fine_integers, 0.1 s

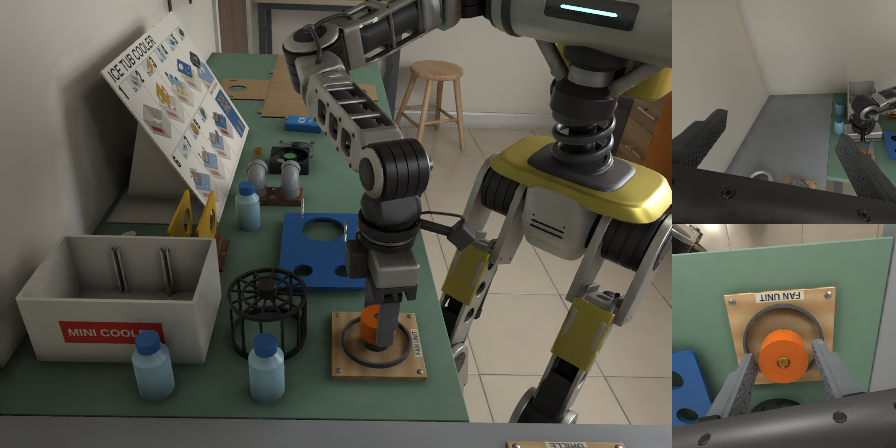R 462 -28 50, 0 0 -100, 59 80 0, 56. L 324 273 480, 86 -41 -29, -50 -75 -43, 110. Base. Camera 882 278 518, -62 -57 -54, -69 72 4
46174,-2849,5023,9819,29826,42,5607,32386,27326,48013,-22620,10999,-18648,11000,0,0,0

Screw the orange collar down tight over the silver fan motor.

46184,-2843,5023,2317,31388,-41,5607,32387,27313,48018,-22620,11001,-18646,11000,-3,-2,-1
